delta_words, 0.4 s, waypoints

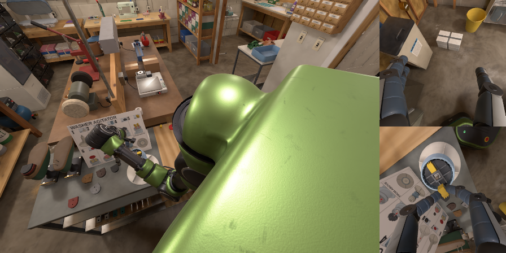R -333 664 390, 0 100 -1, -8 -1 -100, 38, tips 0 -11 145, 12 14 147, -12 74 147. L -444 789 -599, -48 74 -48, -55 18 82, 126, tips 0 75 145, 12 -74 147, -12 -74 147. Base. Head -66 50. Camera 909, 0 76 64, 100 0 0

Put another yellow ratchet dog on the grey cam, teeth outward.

R right 3 down 26 away 2 tipnear 3 cw 2 tipright 2 close 15t500503499i500495498m500500500 L right 0 tipaway 0 B500500500
